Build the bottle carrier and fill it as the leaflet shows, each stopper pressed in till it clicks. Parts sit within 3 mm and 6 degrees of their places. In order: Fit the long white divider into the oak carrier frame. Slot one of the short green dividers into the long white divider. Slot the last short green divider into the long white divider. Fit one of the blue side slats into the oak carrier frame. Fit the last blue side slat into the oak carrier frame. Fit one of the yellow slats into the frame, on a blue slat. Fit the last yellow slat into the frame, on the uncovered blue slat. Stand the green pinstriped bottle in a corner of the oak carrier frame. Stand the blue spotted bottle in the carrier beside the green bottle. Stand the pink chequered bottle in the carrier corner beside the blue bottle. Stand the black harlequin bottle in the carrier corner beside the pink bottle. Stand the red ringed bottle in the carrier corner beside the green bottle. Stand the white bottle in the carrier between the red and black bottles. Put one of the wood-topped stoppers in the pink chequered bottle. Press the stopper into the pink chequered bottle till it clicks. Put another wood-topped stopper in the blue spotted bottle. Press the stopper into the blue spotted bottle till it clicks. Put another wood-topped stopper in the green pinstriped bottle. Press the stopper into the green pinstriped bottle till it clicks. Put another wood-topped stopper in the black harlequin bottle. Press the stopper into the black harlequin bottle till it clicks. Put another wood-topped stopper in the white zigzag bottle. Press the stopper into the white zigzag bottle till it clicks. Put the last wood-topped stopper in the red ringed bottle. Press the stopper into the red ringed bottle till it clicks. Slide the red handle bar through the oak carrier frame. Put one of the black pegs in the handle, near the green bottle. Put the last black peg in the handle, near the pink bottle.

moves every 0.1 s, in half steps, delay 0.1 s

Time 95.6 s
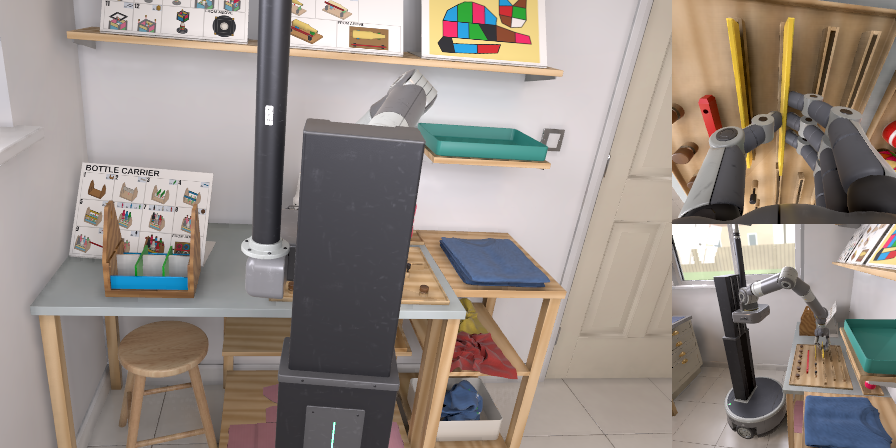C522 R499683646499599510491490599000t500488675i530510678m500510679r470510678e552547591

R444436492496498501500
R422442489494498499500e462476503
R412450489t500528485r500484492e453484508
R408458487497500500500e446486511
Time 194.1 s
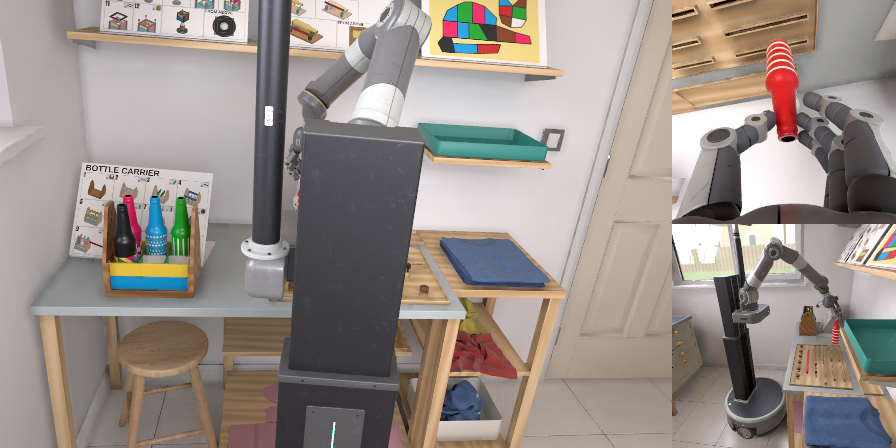C522 R489624665498589545401491514024t500478675i530533678m500526679r470533678e536506567

R440478415499514498500e455462457
R442478414499514498500e457466457
R441476412498514501500e459468456
R439476413498514501500e460472457
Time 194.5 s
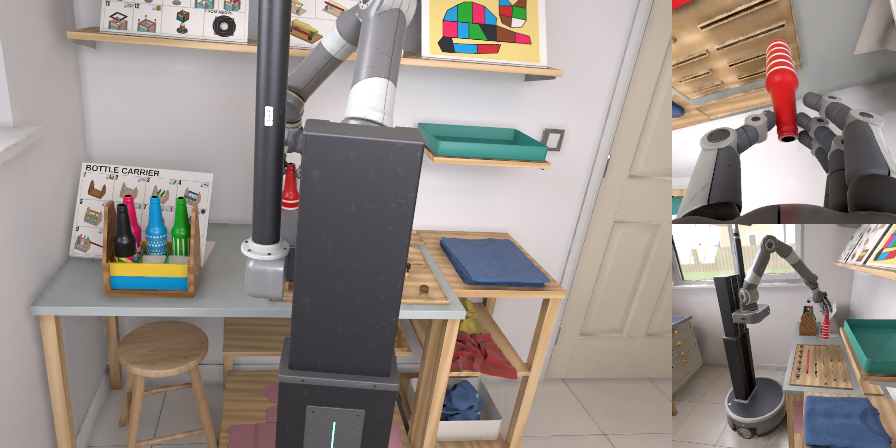C522 R476619646504589545403492525024t500478675i530533678m500526679r470533678e526497557

R440476415497514500500e461478459
R439476416499514498500e463482461
R439476416499514498500
R439474416498514501500
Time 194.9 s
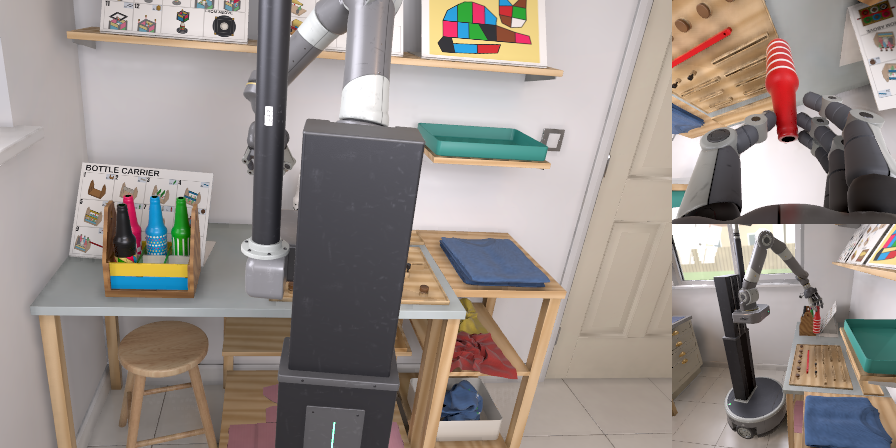C522 R463614627508589544407491535024t500478675i530533678m500526679r470533678e517491547

R437476414498514501500
R436476416499514498500
R434476420499514498500
R432476421498514501500
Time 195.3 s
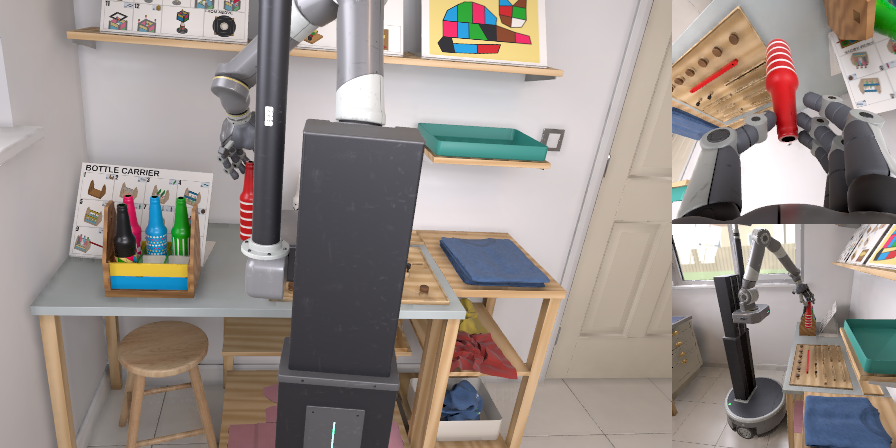C522 R449608608513589543411491545024t500478675i530533678m500526679r470533678e509488539

R431478422498514501500
R430480428497512500500
R429484436497510500500
R429488446500510500500e455522537
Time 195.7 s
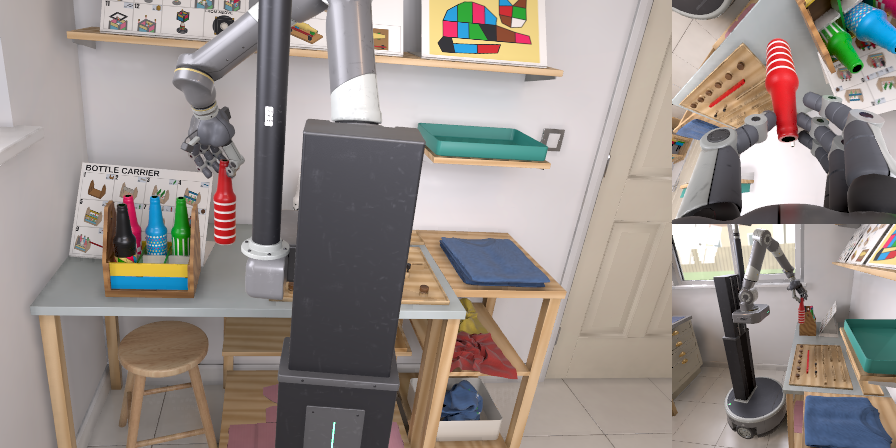C522 R434604591517589541416491554024t500478675i530533678m500526679r470533678e502489540

R429490456500508500500
R430494468500506500500
R433500481
R441504495501500502500
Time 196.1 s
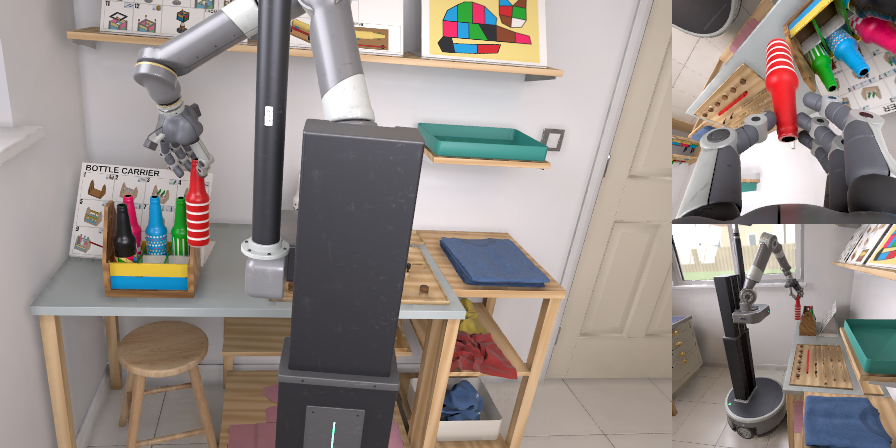C522 R418602581520589540420491560024t500478675i530533678m500526679r470533678e491494547

R450508510501498504500
R460512523501496504500
R469518531502494503500
R478522537502494503500
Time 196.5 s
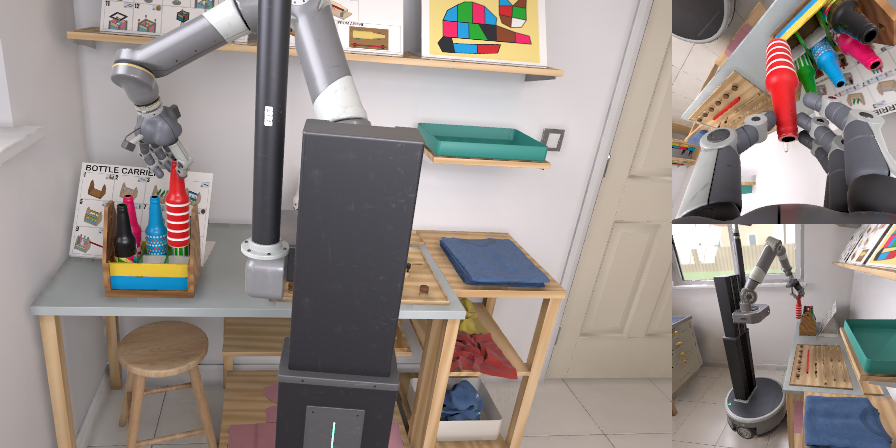C522 R406604582519589541420490559024t500478675i530533678m500526679r470533678e483500552

R485524536502494503500
R494526535501494502500
R497526530501494502500
R501522524501494502500e503512520
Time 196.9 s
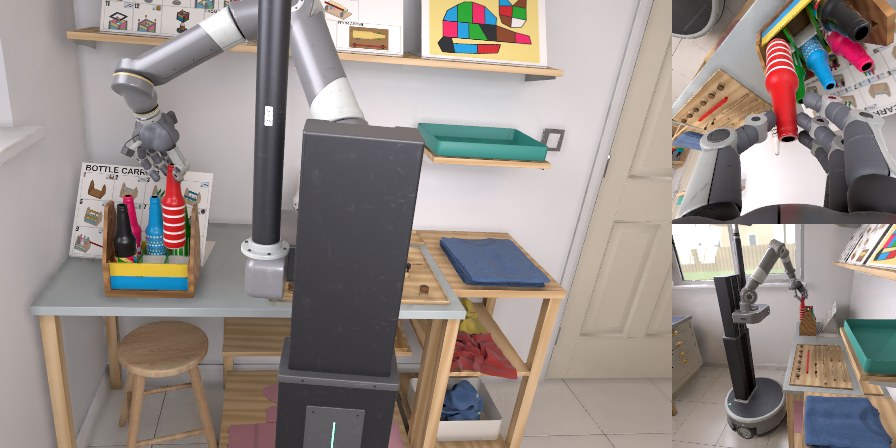C522 R402610590516589542418489555024t500478675i530533678m500526679r470533678e480504557

R503520518
R503516510501498502500
R500512503
R502508499500498500500
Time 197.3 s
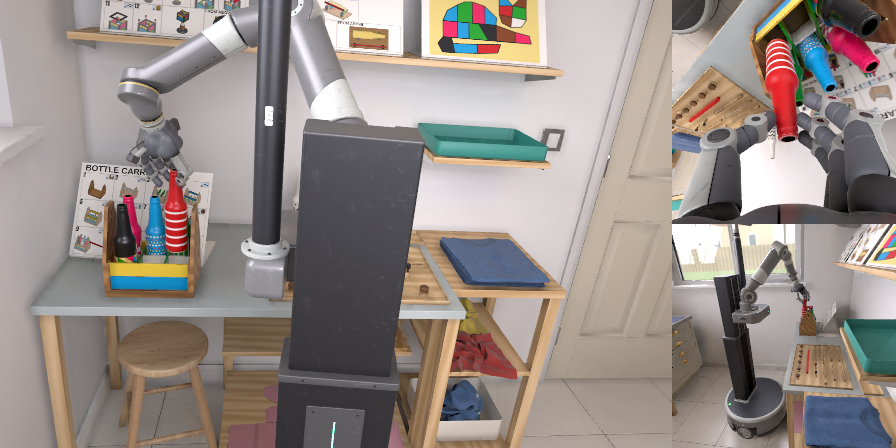C522 R403614595514589543416488553024t500478675i530533678m500526679r470533678e480506560

hold
hold
hold
hold
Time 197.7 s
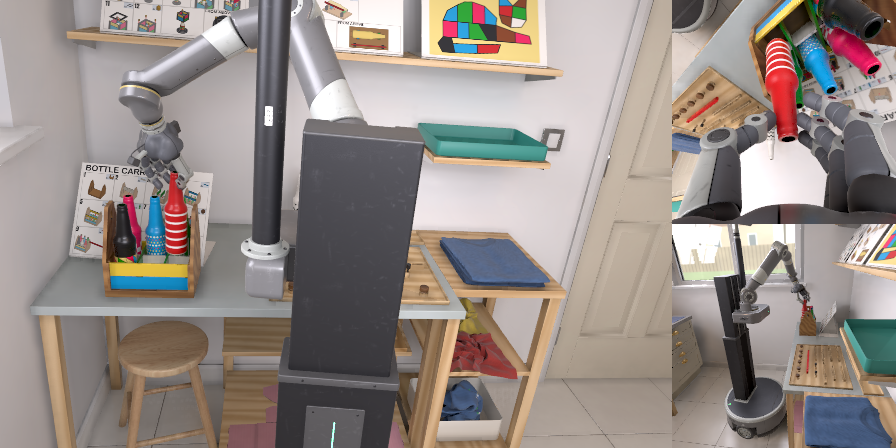C522 R403616595514589543416488552024t500478675i530533678m500526679r470533678e480506561

R502506499
R502512499
R502518499
R502520499
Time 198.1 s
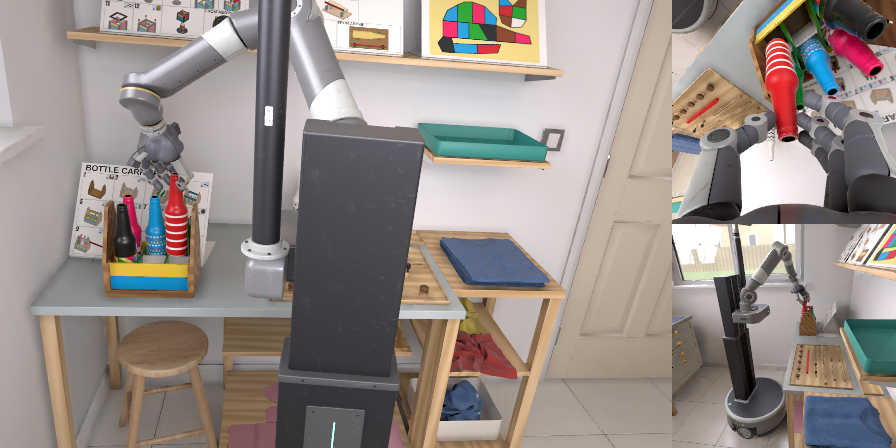C522 R403617595514589543416488552024t500478675i530533678m500526679r470533678e479507561

R502524499
R503526500500500500500
R503530500
R502532499
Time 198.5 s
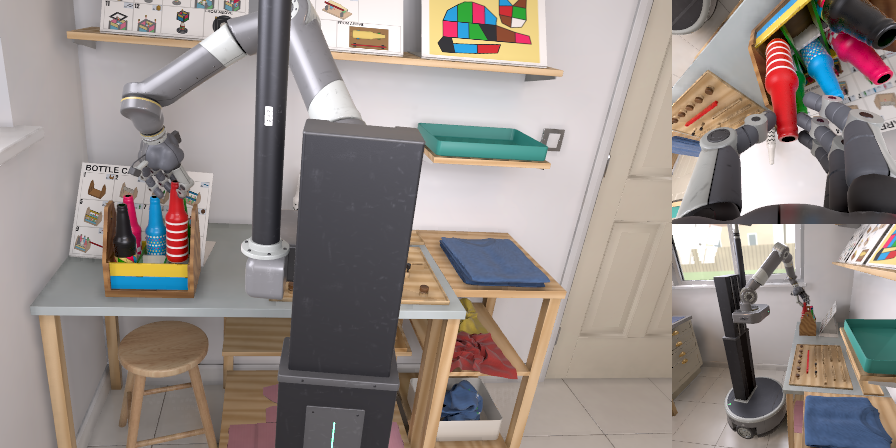C522 R403623595514589543416488552024t500478675i530533678m500526679r470533678e477509563

R502542499
R502550499
R500550497e484528522
R499544498e486528521
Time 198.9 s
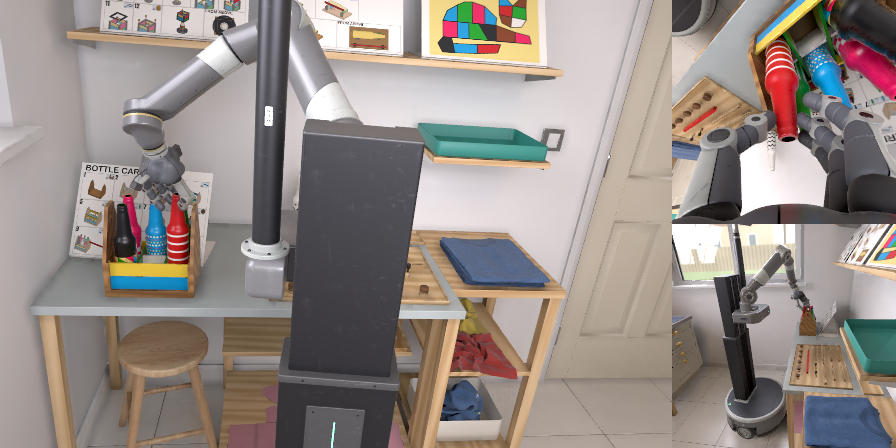C522 R403632595514589543416488552024t500478675i530533678m500526679r470533678e474513566

R501532502e490518510
R500518500
R502508499
R502502499
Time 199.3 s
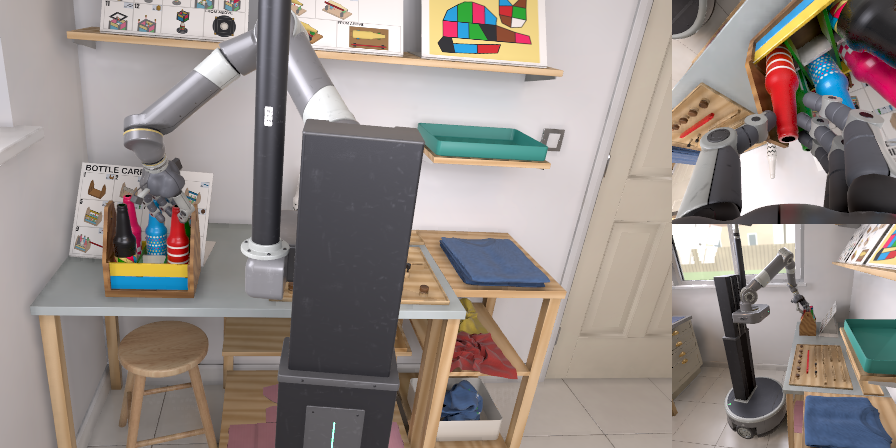C522 R403640595514589543416488552024t500478675i530533678m500526679r470533678e471518569

hold
hold
R500496500
R500492500
R499492498
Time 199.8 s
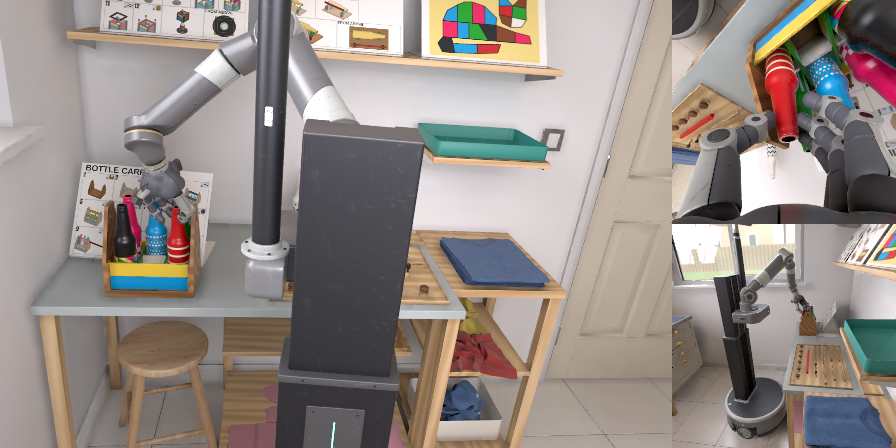C522 R403640594514589543416488552024t500479675i530533678m500526679r470533678e471518569

R499494496
R499498496
R498500497
R499500498
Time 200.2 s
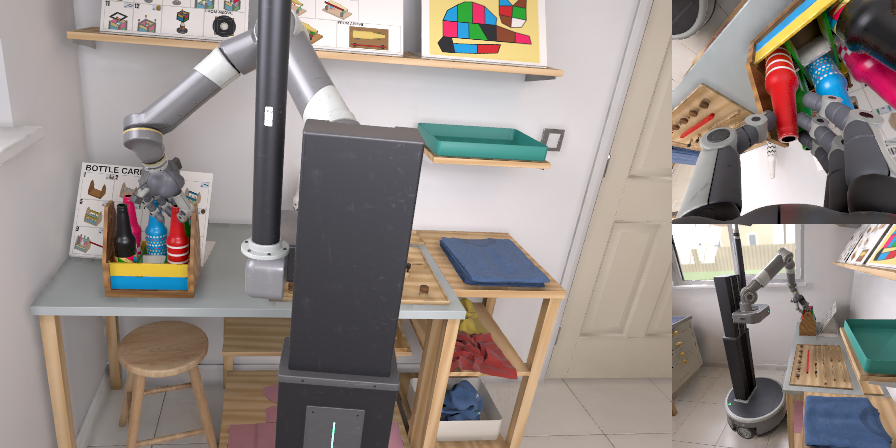C522 R403639594514589543416488552024t500479675i530533678m500526679r470533678e472517568

R500502500
R502504499
hold
R500502500
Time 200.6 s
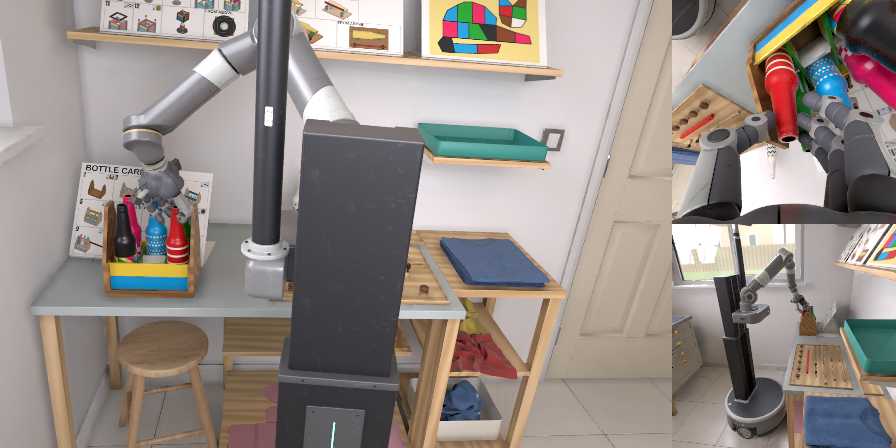C522 R403640594514589543416488552024t500479675i530533678m500526679r470533678e471518568

R500500500
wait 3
R502496499
R500492500
R501492502
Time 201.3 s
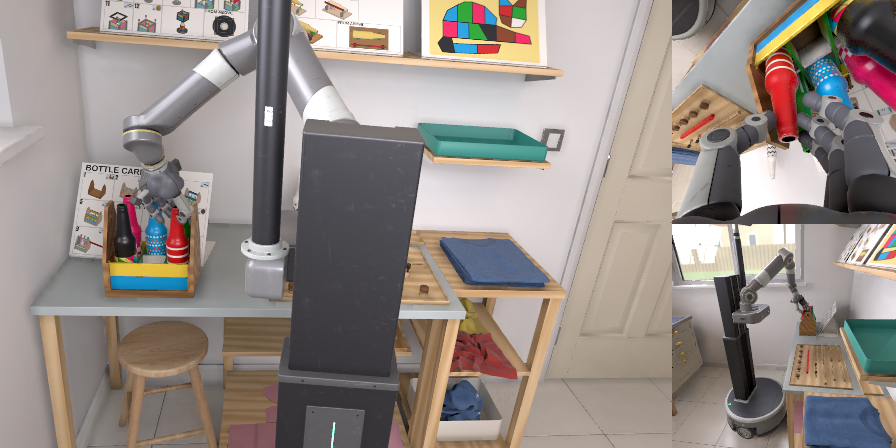C522 R403640594514589543416488552024t500479675i530533678m500526679r470533678e471518568

hold
R501500502
R501502502
R500504500
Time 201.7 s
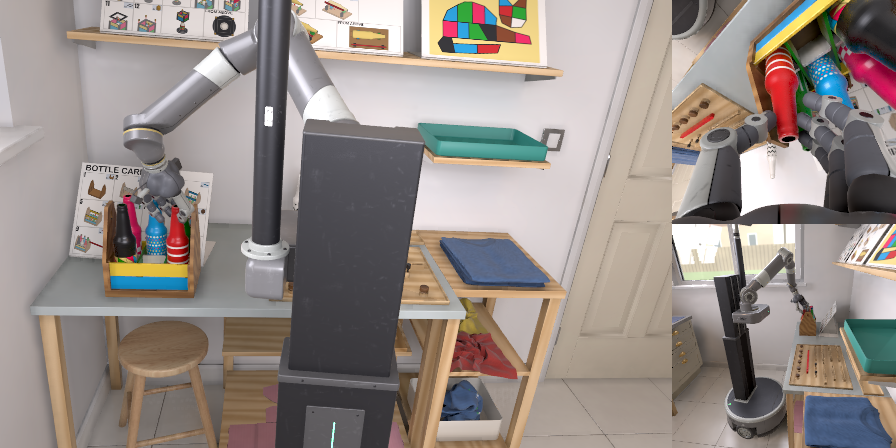C522 R403640594514589543416488552024t500479675i530533678m500526679r470533678e471517568

R500504500
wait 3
Rt500498501m500491498
Rt500499500m500499500
Rt500499500i500502500m500502500r500502500
Rt500499499i500503500m500503500r500503500
Rt500497500i500505500m500504500r500505500
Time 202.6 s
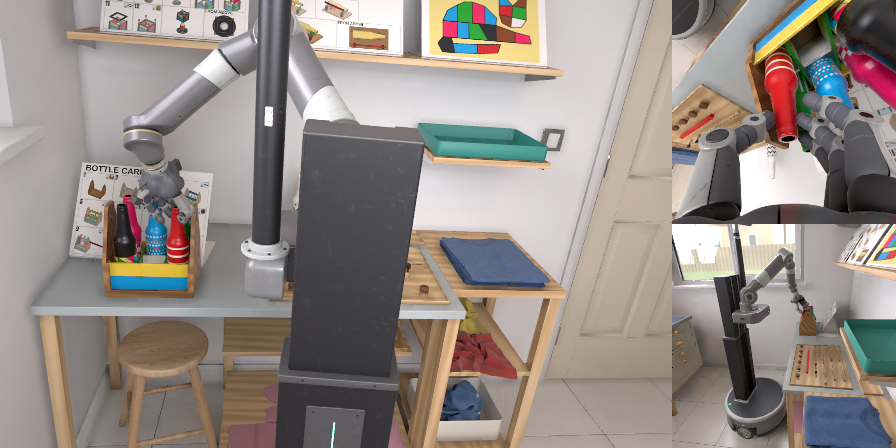C522 R403640594514589543416488552028t500477675i530534678m500528680r470533678e471518568

R502498499t500489500i500505500m500507499r500505500
R502490499i500502500m500505499r500502500
R500478500i500498500m500503499r500498500
R500456500i500495500m500500499r500495500
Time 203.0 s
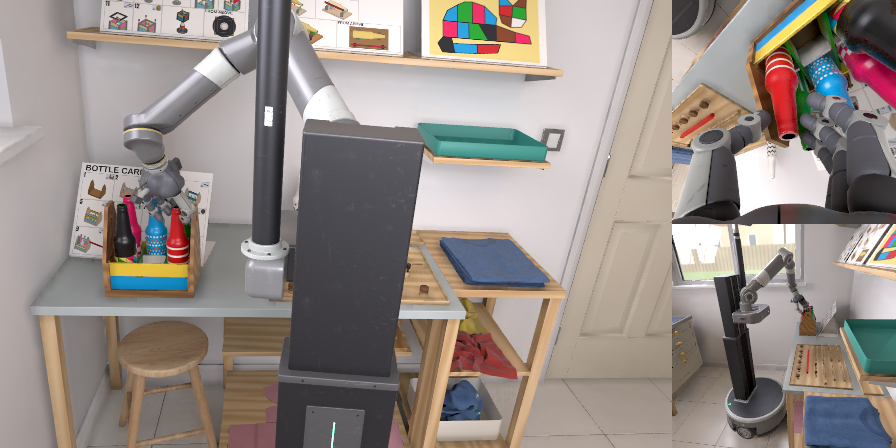C522 R403639594514589543416488552042t500468675i530538678m500533679r470538678e471517568

R505436506
R522440529500494500500
R538454554500486500500i500498500e561468501
R553472573500484500500e567476509
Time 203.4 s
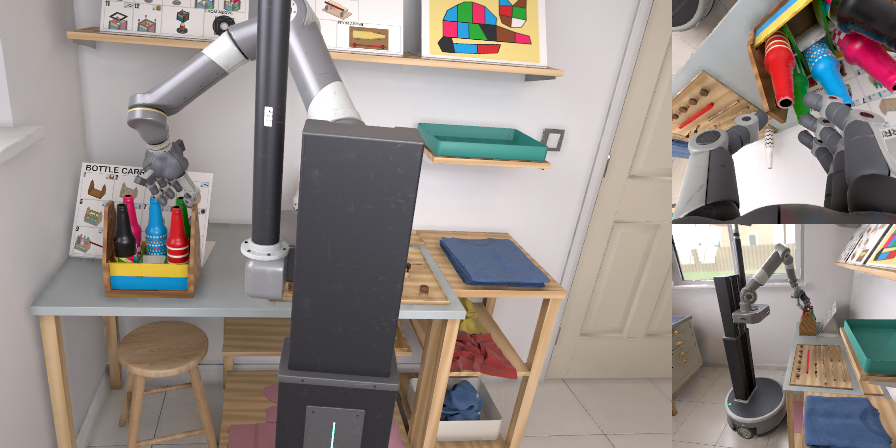C522 R406627598512589544414488549043t500466675i530533678m500533678r470533678e478511565

R560486582500486500500e563480510
R560492582500486500500e560486510
R558494584503486500500e557490509
R561496584502486499500
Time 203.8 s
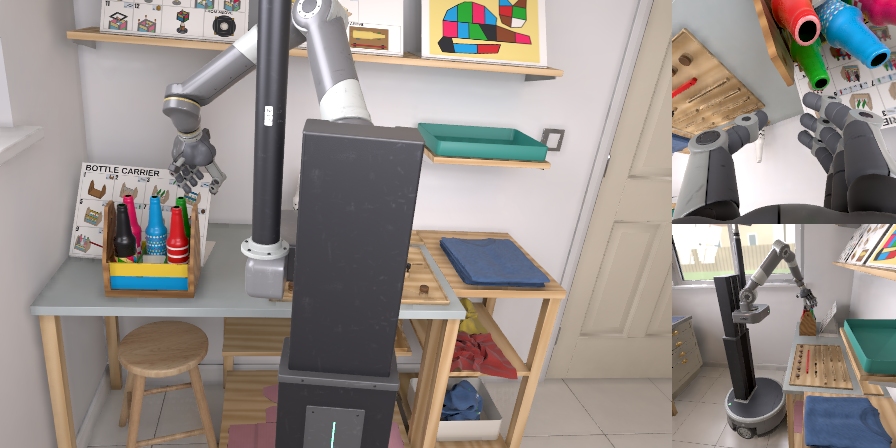C522 R419624616507589545409487538044t500466675i530533678m500533678r470533678e492506567

R561496584500488500500
R561498587501488502500
R563498586501486502500
R561498584500486500500e552510518
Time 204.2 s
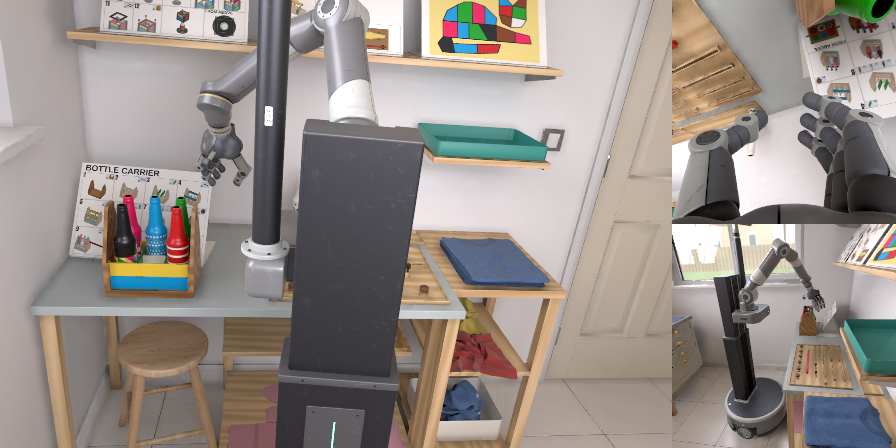C522 R432623635502589546405487529044t500466675i530532678m500533678r470533678e504505569

R560496582500488500500e551514521
R560498585502488499500e550516520
R561498584503486500500
R561498584501486502500
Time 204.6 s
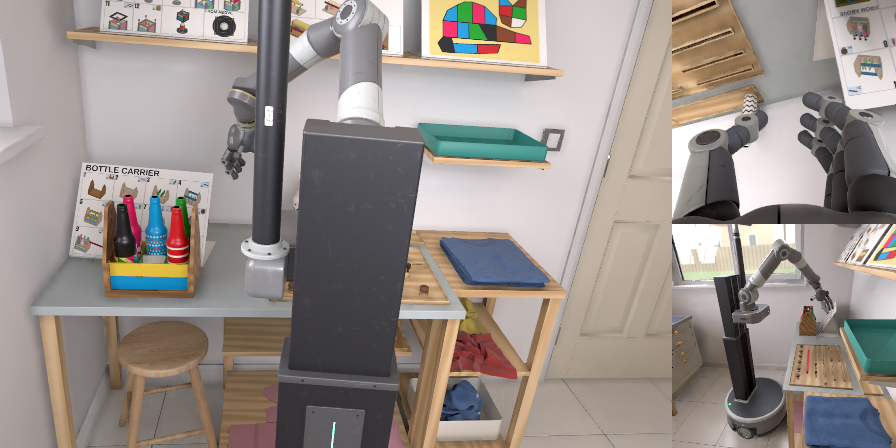C522 R446623654498589546403488519044t500466675i530532678m500533678r470533678e515508574

R561498584500488500500
R561500584499488498500
R560500585500486500500
R561500587498486501500e550548533
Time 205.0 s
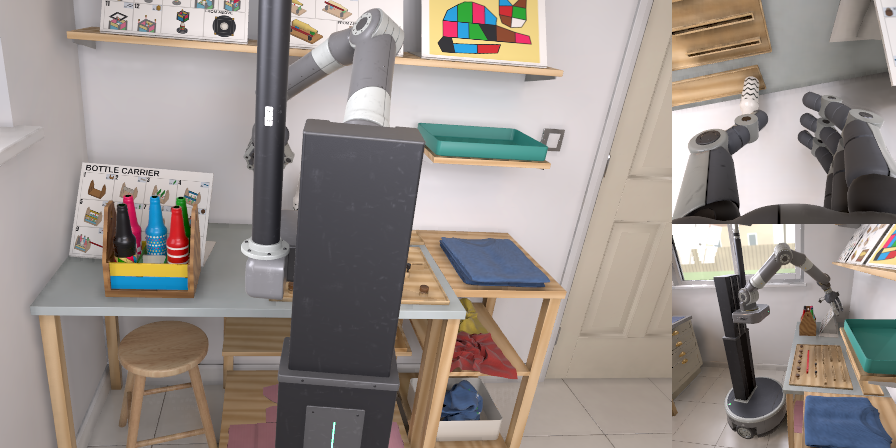C522 R460622673493589545401488509044t500466675i530532678m500533678r470533678e525514579

R561500584497486500500e545554533
R561504584499486498500e535556533
R560506585497486500500e527562535
R560510585493484498500e516572541
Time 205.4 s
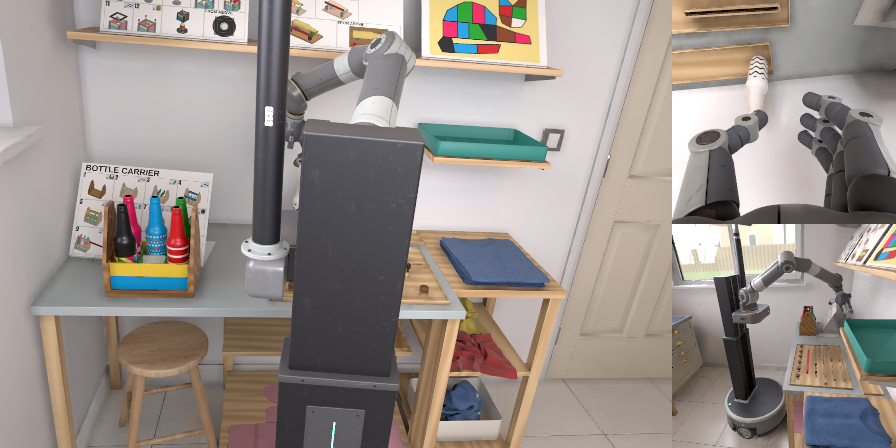C522 R473623692489590542401489498044t500466675i530532678m500533678r470533678e535526586

R557518582492484496500
R544532565492486496500
R527540542494488495500
R513528520498492497500
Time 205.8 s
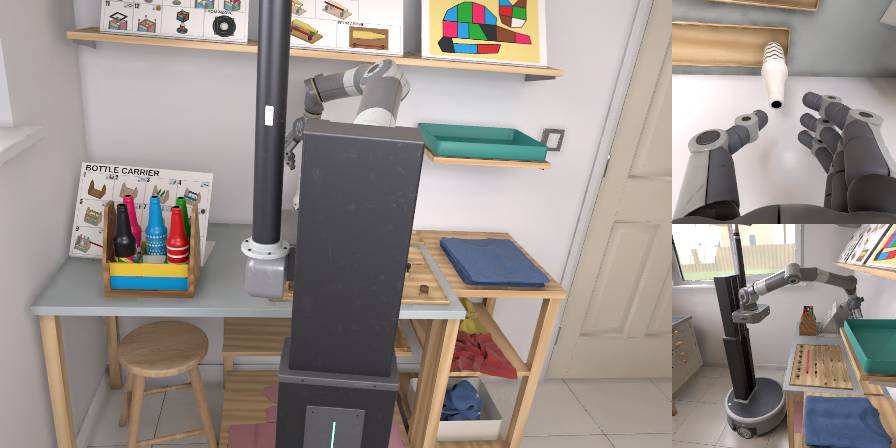C522 R484629707486593533401490487044t500466675i530532678m500533678r470533678e535543595

R505510506
hold
hold
hold
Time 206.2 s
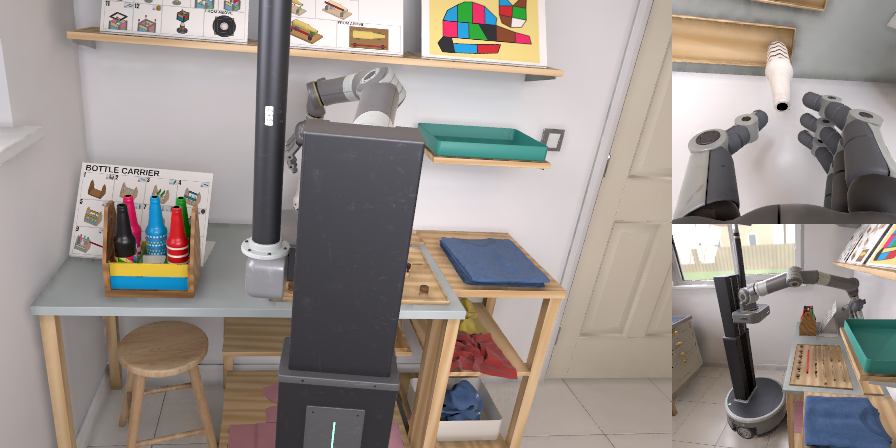C522 R485631709486594532402491485044t500466675i530532678m500533678r470533678e533548598

hold
hold
R500518500
R500538500
R500546500
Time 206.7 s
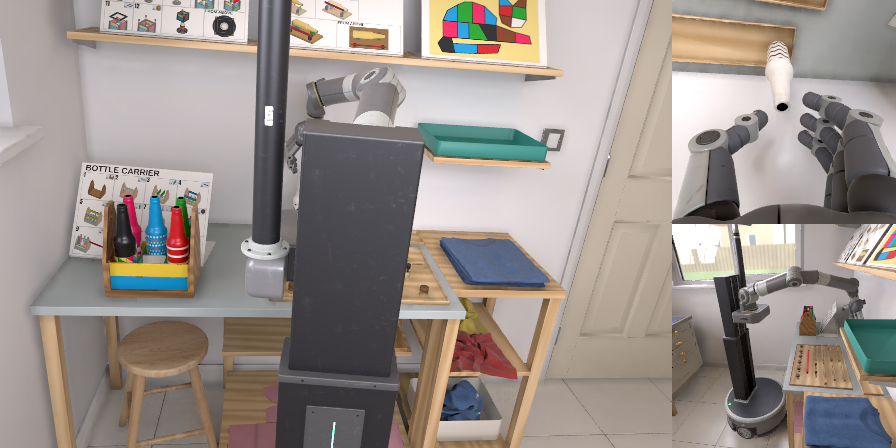C522 R485632709487594533402491485044t500466675i530532678m500533678r470533678e533548598

R499542498
R499538498
R499536498
R500522500
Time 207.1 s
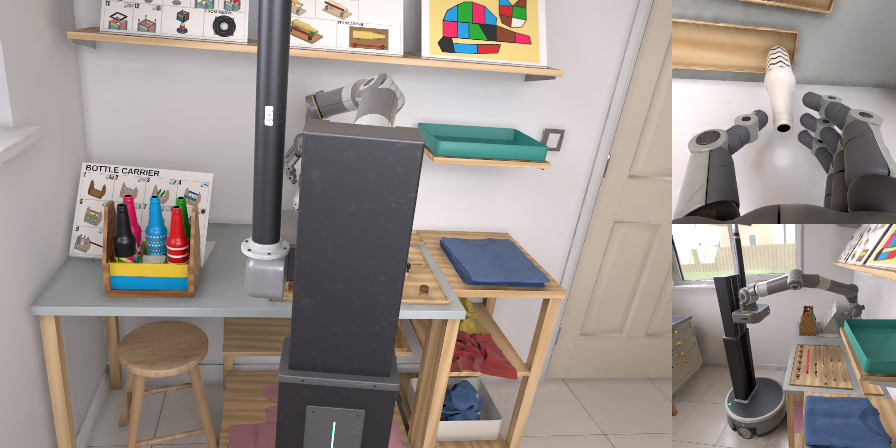C522 R485642709487594532402491485044t500466675i530532678m500533678r470533678e533552599

hold
hold
Rt500510501m500490500
Rm500487498
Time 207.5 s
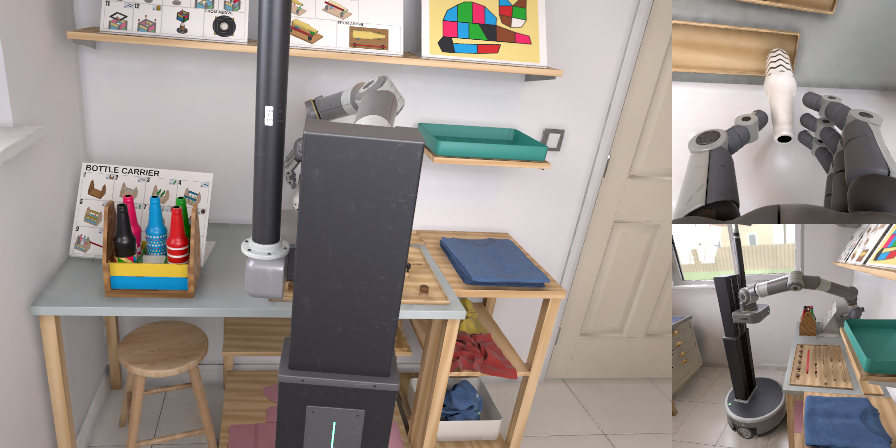C522 R485645709487594533402491485044t500466675i530532678m500533678r470533678e533553599

Rm500486498
Rt500504500m500486497
Rt500504499m500486497
Rt500507498m500486496
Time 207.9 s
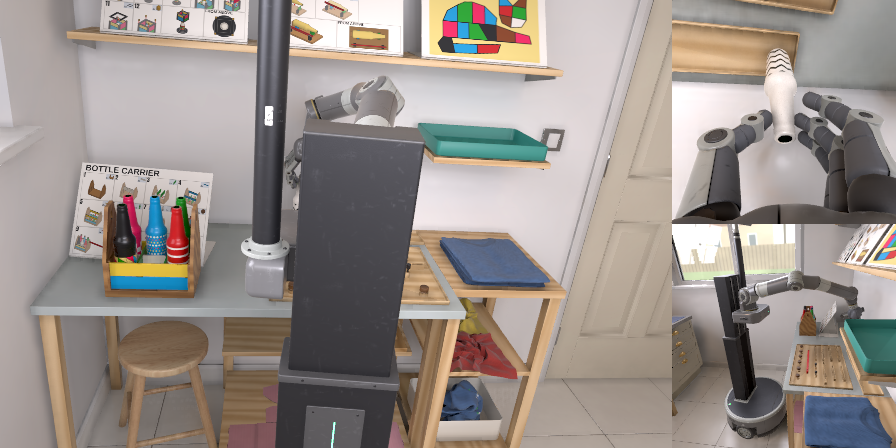C522 R485645709487594533402491485027t500473677i530532678m500523677r470533678e533553599

Rt500510497
Rt500513496
Rt500516494
Rt500518493
hold
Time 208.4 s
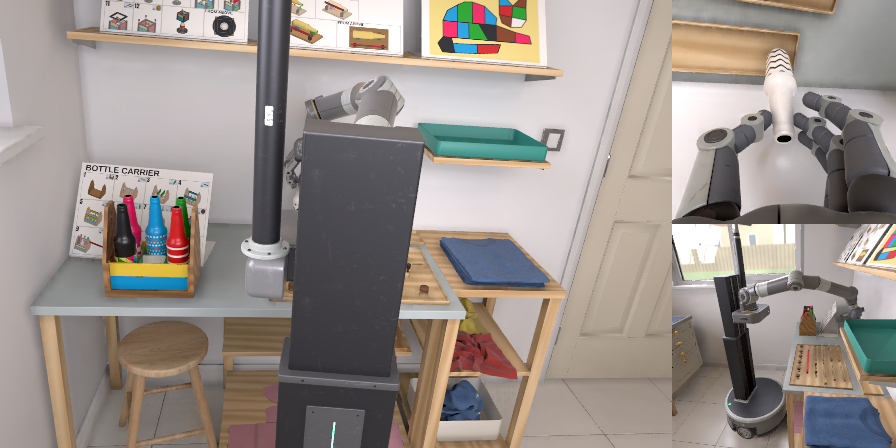C522 R485645709487594533402491485025t500473676i530532678m500522678r470533678e533553599

hold
R502492499
R500484500
R500472500
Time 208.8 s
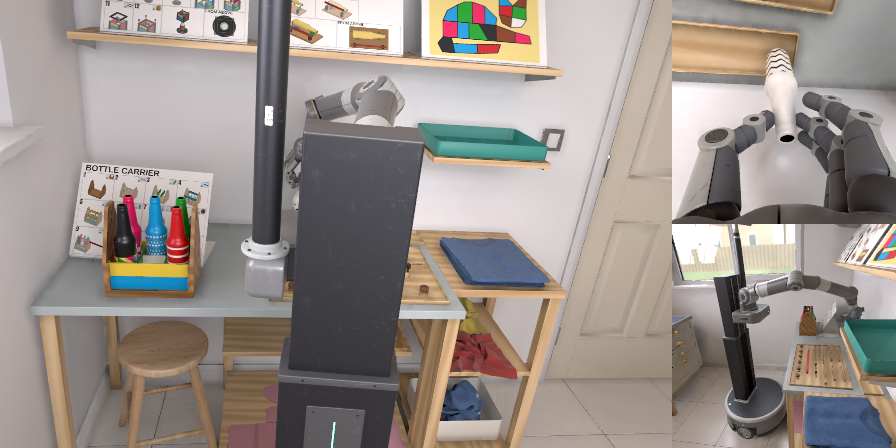C522 R485645709486594533402491485024t500477675i530532678m500524678r470533678e534553599

R499464498e504486495
R496460495e504482492
R492464489500498500500e504478492
R485464481
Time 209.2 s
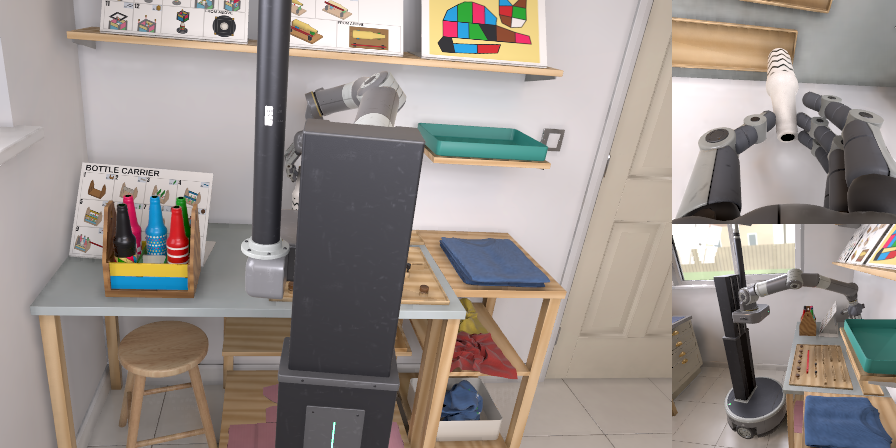C522 R485638708487594533402491485024t500478674i530532678m500525679r470533678e534550598

R481468472500498500500
R474474462500496500500
R465476454500494500500
R455476444500494500500
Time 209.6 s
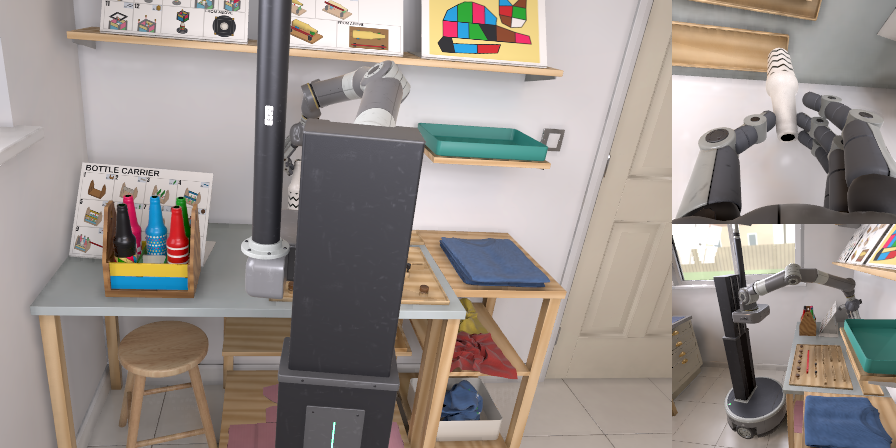C522 R481631703486593533402491483024t500478674i530532678m500525679r470533678e535543595

R449474436498494501500
R445470431497492500500
R443468428497490500500e499458476
R439464426498490501500e499462476
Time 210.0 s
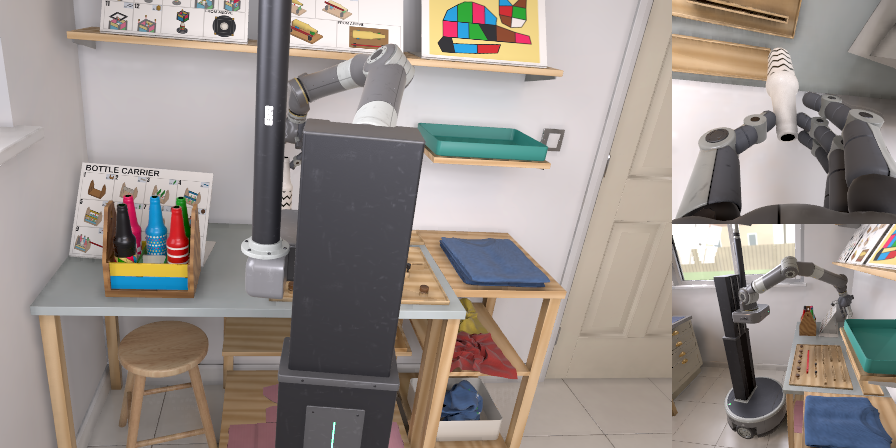C522 R469625689484593532403491478024t500478674i530532678m500525679r470533678e535532590

R438460429498488501500
R437458430498486501500
R436456433498484501500
R439450436498482501500
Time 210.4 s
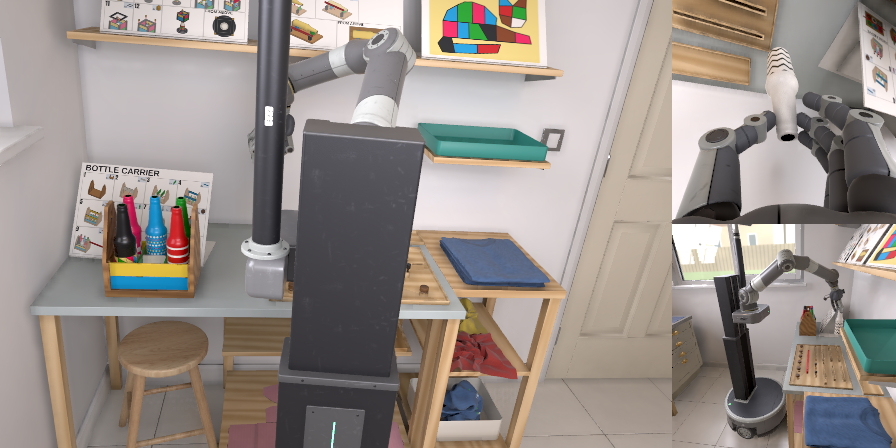C522 R455617673481593530405491469024t500478674i530532678m500525679r470533678e534523584

R440442438498480501500
R440438438500480500500
R440436438500480500500e488476481
R440436438499480498500e488480484
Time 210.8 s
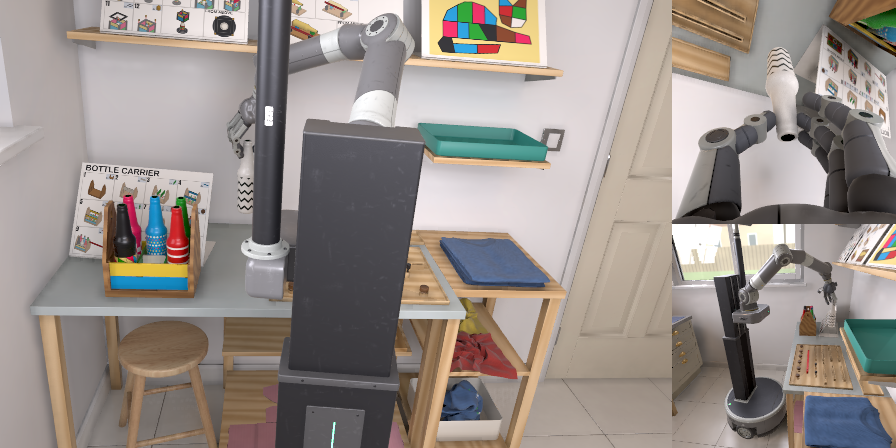C522 R442605659477593528411491456024t500478674i530532678m500525679r470533678e531515579

R442436441499478498500
R441436439498478501500
R443436438498478501500
R444436437500476500500
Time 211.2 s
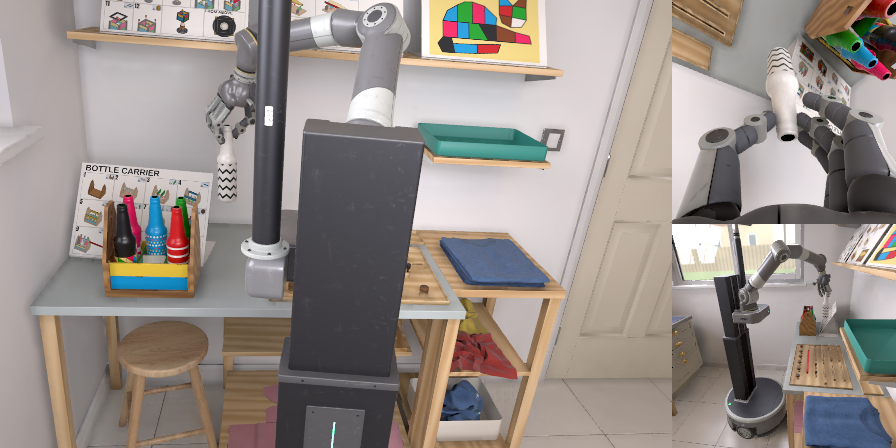C522 R428591645473593523419491442024t500478674i530532678m500525679r470533678e528511575

R443438435500476500500
R439444433500478500500
R441452432500478500500
R440460430498478501500e473496498
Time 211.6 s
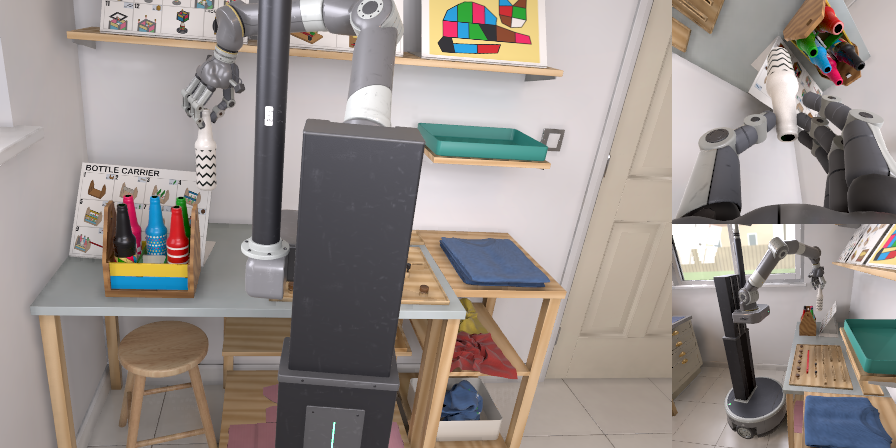C522 R415578630470593519431492428024t500478674i530532678m500525679r470533678e523506571

R441470429498478501500e471500502
R443480428500478500500e470498500
R444486430500480500500
R448496432498484501500
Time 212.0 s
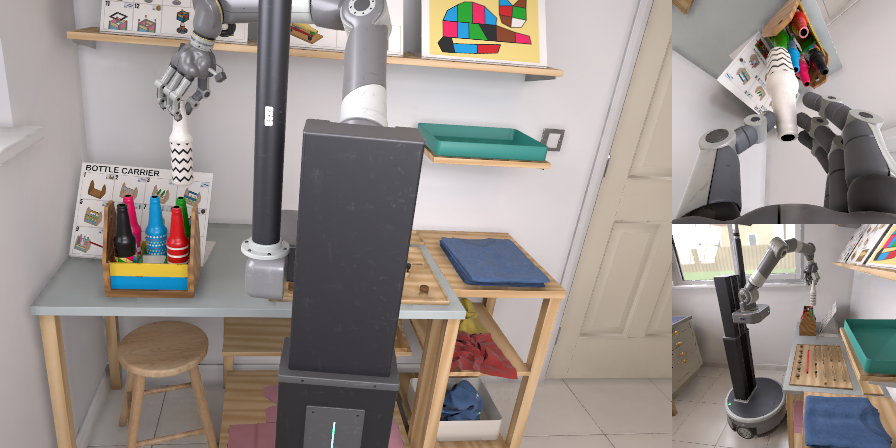C522 R402571614467594513444492418024t500478674i530532678m500525679r470533678e517505570

R454506437497486502500
R462516443497486502500
R470524450498488501500
R479534459498492501500
